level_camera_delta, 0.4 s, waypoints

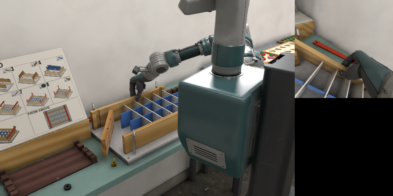R -70 585 1226, -14 99 -4, -63 -6 77, 10, tips 14 36 126, 21 61 128, 4 61 128, -10 40 66, -22 39 60. Base. Camera 660, -1 43 90, 100 3 0

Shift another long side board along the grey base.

R501500501501500499490t501526490i499487496m501489495r500500501l500500501 B500500500
